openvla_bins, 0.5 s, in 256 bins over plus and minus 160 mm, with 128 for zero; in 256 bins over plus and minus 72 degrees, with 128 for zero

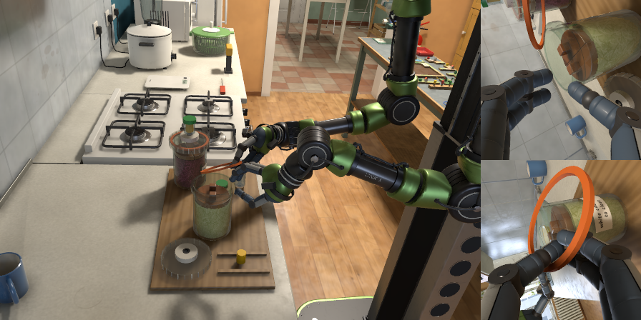R -12 14 1127, -68 63 -37, 22 66 72, 0, tips 0 -5 145, 12 5 146, -12 5 146. L -4 63 993, -76 9 64, 15 99 4, 16, tips 0 16 144, 12 -17 146, -12 -17 146. Base. Camera 774, 6 -85 -53

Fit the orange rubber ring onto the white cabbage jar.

128 128 128 128 128 128 0 128 128 128 128 128 128 128 128 128 109 103 130 77 169 151 36 128 128 128 128 128 128 128 127 128 128 128 128
